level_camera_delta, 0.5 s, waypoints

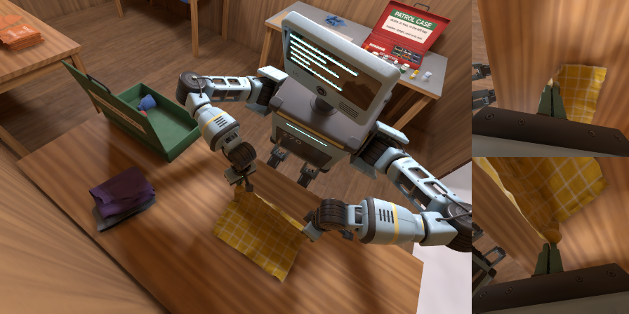R 100 778 438, 7 99 10, -84 12 -53, 2. L 354 780 255, 7 99 10, -69 12 -71, 2. Base. Camera 941, 9 81 58, 99 -11 0

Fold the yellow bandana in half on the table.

R531541545506508497498 L532541544506505496498
